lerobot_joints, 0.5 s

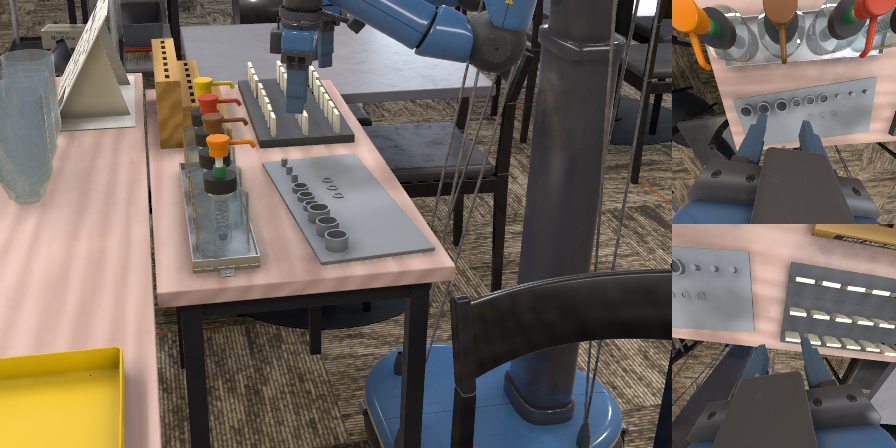R joints 12 -16 127 0 -111 -30, 319 -264 187, 0 1 -100, 31 -95 -1, 47. L joints -17 2 116 0 -114 2, 426 111 223, 6 -2 -100, -26 -97 0, 47. Torso joints 828. Base. Camera 664 1560 697, -19 -88 -43, -98 20 1
{"right_j1.pos": 11.8, "right_j2.pos": -16.2, "right_j3.pos": 126.8, "right_j4.pos": 0.3, "right_j5.pos": -110.7, "right_j6.pos": -29.8, "right_grip.pos": 50, "left_j1.pos": -16.8, "left_j2.pos": 1.9, "left_j3.pos": 115.9, "left_j4.pos": 0.2, "left_j5.pos": -114.1, "left_j6.pos": 1.7, "left_grip.pos": 50, "t1.pos": 828.0, "forward.pos": 0.0, "left.pos": 0.0, "turn_left.pos": 0.0}

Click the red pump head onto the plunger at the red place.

{"right_j1.pos": 11.8, "right_j2.pos": -16.2, "right_j3.pos": 126.7, "right_j4.pos": 0.3, "right_j5.pos": -110.7, "right_j6.pos": -29.8, "right_grip.pos": 50, "left_j1.pos": -14.5, "left_j2.pos": -2.9, "left_j3.pos": 120.9, "left_j4.pos": 0.3, "left_j5.pos": -114.1, "left_j6.pos": -0.5, "left_grip.pos": 50, "t1.pos": 828.0, "forward.pos": 0.1, "left.pos": 0.0, "turn_left.pos": 0.0}
